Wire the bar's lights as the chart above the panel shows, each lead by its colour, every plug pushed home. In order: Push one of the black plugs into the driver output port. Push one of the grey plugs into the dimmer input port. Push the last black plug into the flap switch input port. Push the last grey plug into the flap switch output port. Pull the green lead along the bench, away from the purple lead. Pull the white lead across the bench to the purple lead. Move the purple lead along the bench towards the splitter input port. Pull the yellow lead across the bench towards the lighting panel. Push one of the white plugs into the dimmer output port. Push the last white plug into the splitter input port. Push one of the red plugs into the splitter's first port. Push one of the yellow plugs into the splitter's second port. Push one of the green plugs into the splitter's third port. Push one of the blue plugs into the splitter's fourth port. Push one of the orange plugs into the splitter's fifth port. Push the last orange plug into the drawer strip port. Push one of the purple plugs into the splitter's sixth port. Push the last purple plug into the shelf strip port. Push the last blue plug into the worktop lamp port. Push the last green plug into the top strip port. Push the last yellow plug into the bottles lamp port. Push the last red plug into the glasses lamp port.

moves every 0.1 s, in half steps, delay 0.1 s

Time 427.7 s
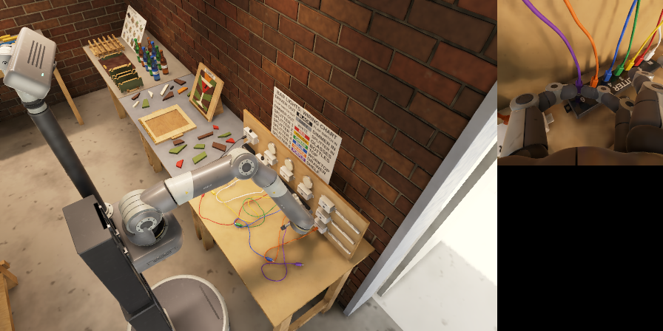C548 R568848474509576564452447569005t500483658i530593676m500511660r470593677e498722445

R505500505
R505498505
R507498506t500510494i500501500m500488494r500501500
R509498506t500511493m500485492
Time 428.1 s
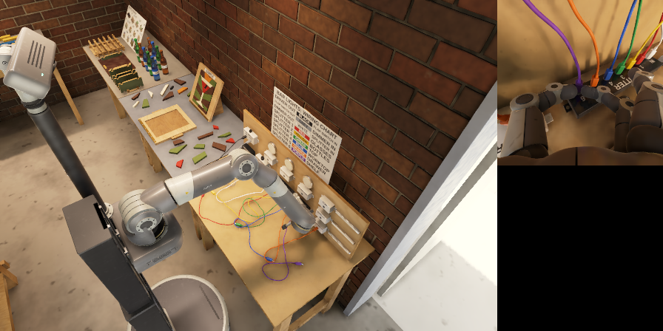C548 R569848475509576564452447569005t500483658i530593676m500512660r470593677e498722445

R509498506t500513492i500501500m500483490r500501500
R510498509t500514491m500480488
R512500509t500516490m500478486
R512500509t500517489m500476484
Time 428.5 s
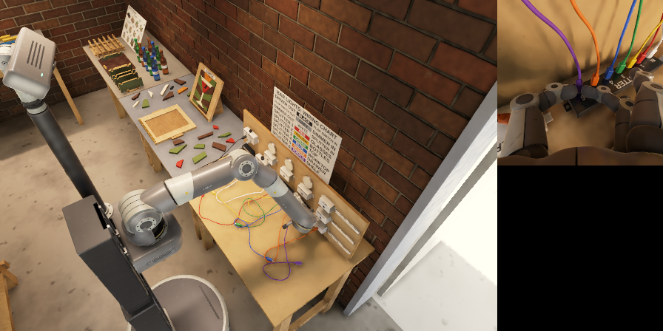C548 R569848476508576564452447569005t500483658i530595676m500512661r470595676e498723445

R512498511m500474483
R513498512
R513500512
hold
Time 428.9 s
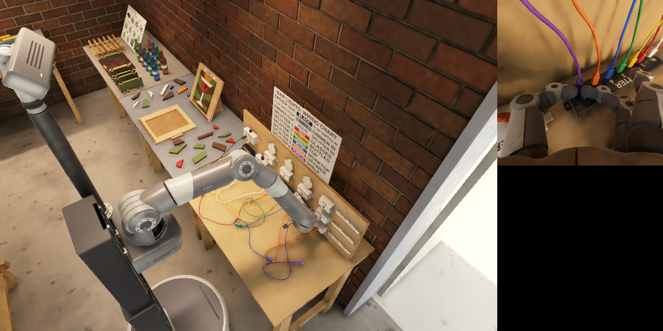C548 R571848476508576564452447569005t500483658i530595676m500512661r470595676e498724444

R508498508
hold
hold
R505498505t500509495m500486493
R501498502t500499500m500499500
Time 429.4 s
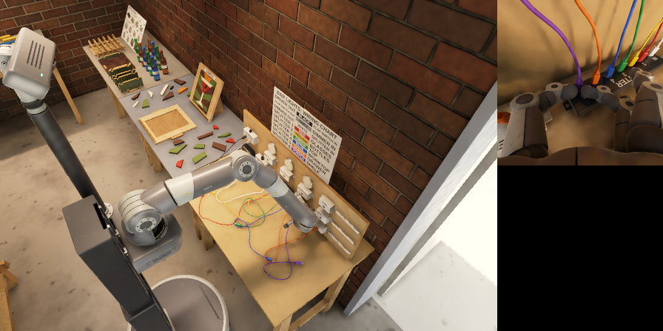C548 R571848477509576564452447569005t500483658i530595676m500512661r470595676e498723445

Rt500498500m500501500
R500498500t500497500m500503500
R489488487t500496500m500505500
R479474470t500491500i500511494m500511500r500511494e490464506
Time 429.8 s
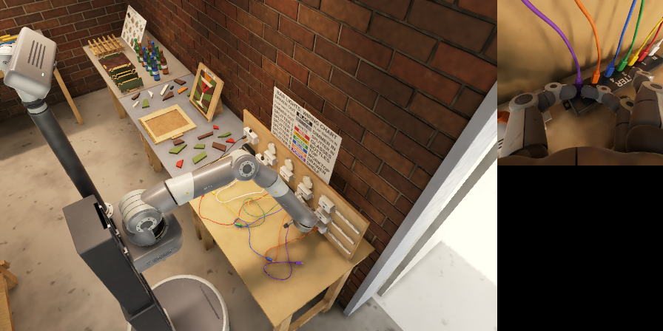C548 R570847476509576564452447569010t500480658i530595676m500514661r470595676e498722445

R475464454496502499500t500494500i500519489r500517491
R472464439492502498500i500520488r500519488
R480468416486506496500t500500499i500518488m500502499r500516489
R486472395479510494500i500511492r500513490
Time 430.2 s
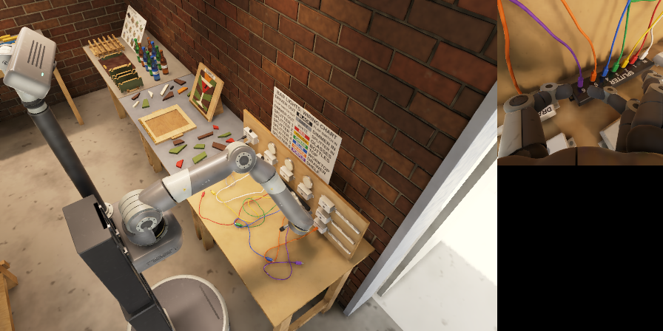C548 R565840462513579560453452574024t500475658i530617664m500523661r470615665e496711445

R488476385473510493500i500507494
R488476385470512494500r500506496
R491478384472514495500i500503498e480478520
R491478382472514497500e482486520
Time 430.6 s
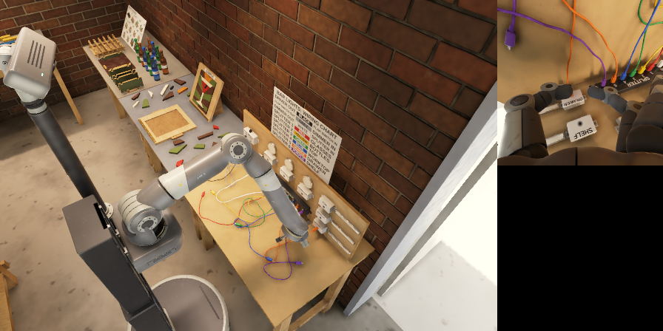C548 R563835436522588541458470586024t500475657i530624658m500522660r470624658e492703448

R492480386470514496500e485488517
R492480397472512497500e488494515
R492486419478510498500e491498512
R496490445485508500500e494502509
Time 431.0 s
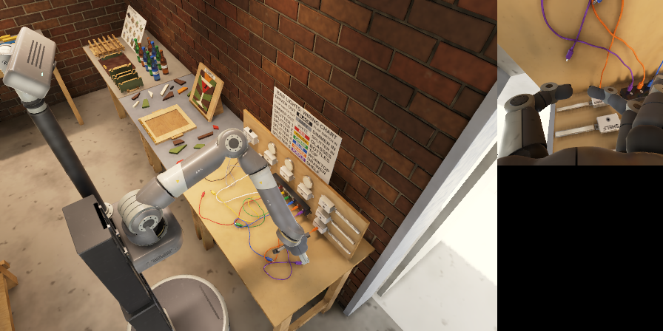C548 R561831414526594522465488593024t500475657i530625657m500522660r470624657e489701451

R499496471492504500500e497502505
hold
R501500498498500501500
R500500500
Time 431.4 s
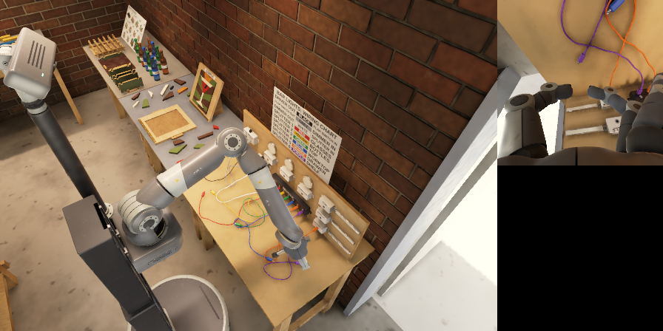C548 R561830410527595518467491594024t500475657i530625657m500522660r470624657e489701451

hold
hold
R498524506502510494500t500499500m500501500
R495552513503520488500
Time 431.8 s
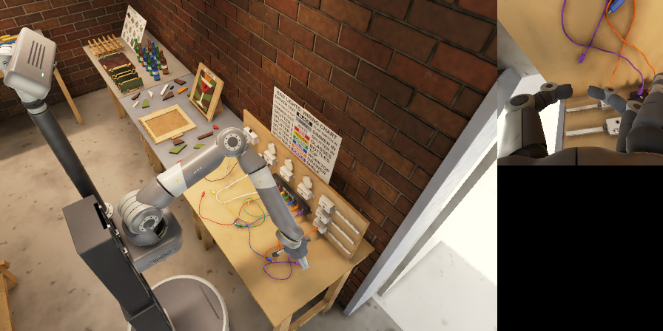C548 R561832410528594518470491595024t500475657i530625657m500523660r470624657e489702452

R493574521504526486500
R492580523504528485500e499556527
R491572518504526485500e497558528
R493556513502522486500e493548525
